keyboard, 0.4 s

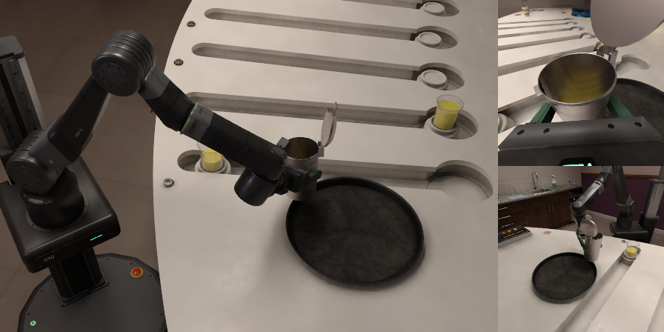R 135 978 976, 53 48 70, 82 -10 -56, 86. Camera 1114, 0 70 71, 100 0 0

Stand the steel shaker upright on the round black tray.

> d71 f8 s54 i4 e8 j3 x10
